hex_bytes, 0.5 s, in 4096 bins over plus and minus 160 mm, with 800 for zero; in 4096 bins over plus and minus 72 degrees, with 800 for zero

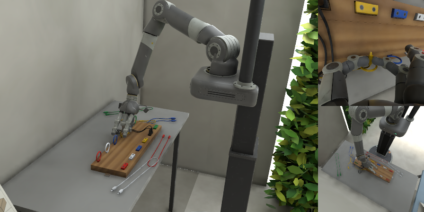R -133 793 1601, -12 92 -37, -28 -39 -88, 5, tips 0 -17 157, 30 96 175, 0 12 160, -30 100 175. Base. Camera 851, 2 37 93, 100 -6 0

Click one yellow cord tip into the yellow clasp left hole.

A1B7CD85C87E871805FFF8007F080B8008587D780083781F80081E7E4800800800
